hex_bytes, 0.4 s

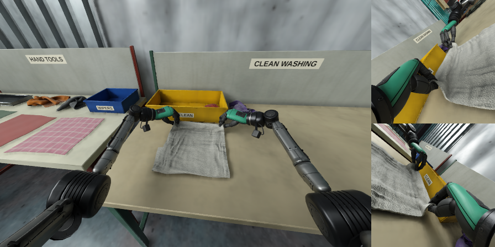R 185 390 533, -39 83 40, -72 -55 43, 0, tips 14 39 125, 19 51 126, 4 50 127, -13 47 122, -28 49 109. L -55 385 556, 46 83 32, -79 55 -28, 0, tips 12 -35 126, 17 -50 125, 4 -50 126, -13 -47 121, -28 -49 109. Base. Head 6 24. Camera 1253, -1 58 82, 100 2 0

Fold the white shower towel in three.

89E8786557B47B4763FFF8008008008008008008008008008008008008008008008A878065784E7B1890FFF800800800800800800800800800800800800800800800800800800800800
